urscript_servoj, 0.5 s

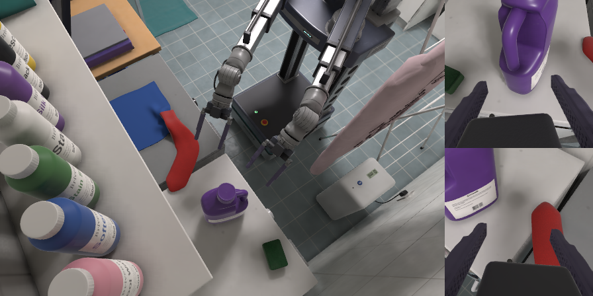R joints -31 125 142 2 -42 -3, 771 271 1040, 62 41 -67, 55 -84 0, 80. L joints 30 66 69 20 -43 -27, 695 471 1047, 75 15 -64, 20 -98 0, 80. Torso joints 711. Camera 975 641 1963, -23 -32 -92, -83 55 2
servoj([-0.5409, 0.125, 0.142, 0.0408, -0.7325, -0.0536]) # right
rq_move(0) # right
servoj([0.5154, 0.066, 0.069, 0.3554, -0.7527, -0.4667]) # left
rq_move(0) # left
set_torso([0.711])

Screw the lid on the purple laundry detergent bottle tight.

halt
